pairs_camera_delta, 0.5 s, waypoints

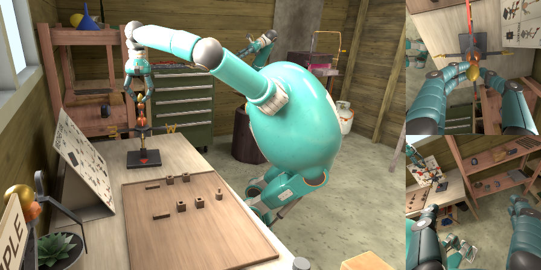R 193 -431 1514, -83 55 -9, -22 -17 96, 126, tips 0 -75 146, 12 74 147, -12 74 147. L -238 -140 1025, -2 93 37, -99 2 -12, 15, tips 0 17 145, 12 -14 146, -12 -16 146. Base. Camera 525, 2 -93 -37

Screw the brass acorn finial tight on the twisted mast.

R: position x=+0 y=+1 z=+0 rotation rx=-0.1 ry=+0.1 rz=+0.0 | L: position x=+0 y=-1 z=+2 rotation rx=-1.4 ry=+59.0 rz=+23.6 grip=-14 thumb thumb_x=+0 thumb_y=-20 thumb_z=-9 index index_x=+0 index_y=+14 index_z=-6 middle middle_x=+0 middle_y=+17 middle_z=-7 | base forward=+0 left=+0 turn_left=+0.0
